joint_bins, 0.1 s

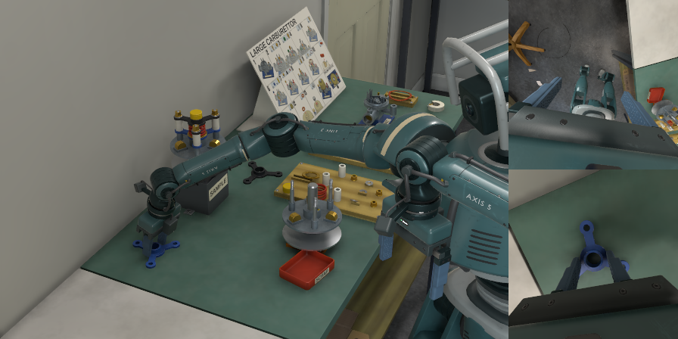R joints 71 68 -92 50 -95 60 -128, 461 -670 21, 11 -24 -97, -91 -41 0, 48. L joints 133 32 -95 107 130 -97 76, 340 93 393, 0 0 -100, 0 -100 0, 110. Torso joints 432. Base. Camera 1077 812 1198, -45 -73 -52, -84 54 -2

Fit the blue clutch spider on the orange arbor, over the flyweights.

128 128 128 128 128 128 128 60 128 128 128 128 128 128 128 255 128 128 128 128
